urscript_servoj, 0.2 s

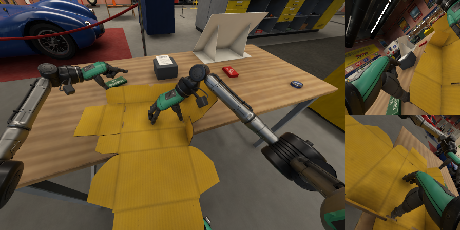R joints 57 30 -40 99 77 -86 -43, 502 -50 797, 0 -1 -100, 0 100 -1, 96, tips 15 -12 123, 21 105 124, 4 106 125, -13 107 121, -28 104 102. L joints 62 27 -23 59 101 -61 -69, 711 152 852, 31 -53 -79, -39 69 -61, 72, tips 15 12 123, 15 -106 124, 6 -44 74, -10 -40 66, -22 -39 60. Torso joints 156. Base. Head -9 35. Camera 190 -13 1191, 64 -12 -76, -15 -99 4
servoj([0.9909, 0.5160, -0.7027, 1.7252, 1.3365, -1.4995, -0.7458]) # right
rq_move(0) # right
set_thumb([0.015, -0.012, 0.123]) # right
set_index([0.021, 0.105, 0.124]) # right
set_middle([0.004, 0.106, 0.125]) # right
set_ring([-0.013, 0.107, 0.121]) # right
set_little([-0.028, 0.104, 0.102]) # right
servoj([1.0862, 0.4632, -0.4023, 1.0319, 1.7594, -1.0699, -1.1973]) # left
rq_move(65) # left
set_thumb([0.015, 0.012, 0.123]) # left
set_index([0.015, -0.106, 0.124]) # left
set_middle([0.006, -0.044, 0.074]) # left
set_ring([-0.010, -0.040, 0.066]) # left
set_little([-0.022, -0.039, 0.060]) # left
set_torso([0.156])
set_base([0.000, 0.000, 0.0000])
set_head([-0.1500, 0.6190])

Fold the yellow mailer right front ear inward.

servoj([0.9792, 0.5131, -0.7140, 1.7113, 1.3224, -1.4875, -0.7584]) # right
set_index([0.021, 0.105, 0.125]) # right
set_little([-0.028, 0.105, 0.102]) # right
servoj([1.0096, 0.4763, -0.3968, 1.1193, 1.7556, -1.0345, -1.1798]) # left
rq_move(64) # left
set_ring([-0.010, -0.040, 0.067]) # left
set_little([-0.021, -0.039, 0.060]) # left
set_base([0.000, 0.000, 0.0001])
